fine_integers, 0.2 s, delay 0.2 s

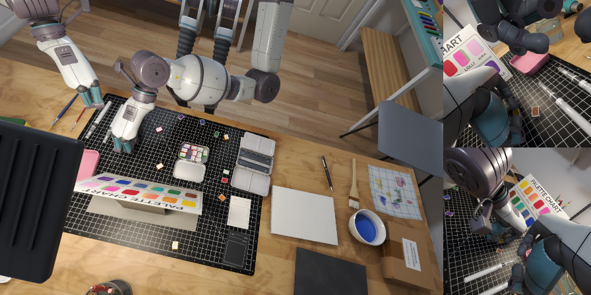R 606 -177 118, 1 0 -100, 70 71 1, 8, tips 24 38 133, 26 78 136, 9 54 93. L 654 -70 7, 4 -1 -100, -99 13 -4, 3, tips 24 -41 133, 27 -74 136, 9 -54 93. Base. Camera 948 177 654, -49 5 -87, -21 96 17
60578,-17733,11831,11944,28990,118,769,2435,3819,13317,2604,7842,13582,887,5413,9263,65419,-7015,668,-20541,23470,-488,284,2372,-4105,13329,2653,-7412,13608,858,-5446,9275,0,0,0

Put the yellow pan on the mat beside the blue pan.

60572,-17707,11827,11945,28992,117,736,2441,3826,13318,2589,7839,13573,887,5437,9217,65412,-7015,1571,-20745,23292,-476,0,2485,-4427,13149,2747,-7031,13376,860,-5390,8752,-4,16,0
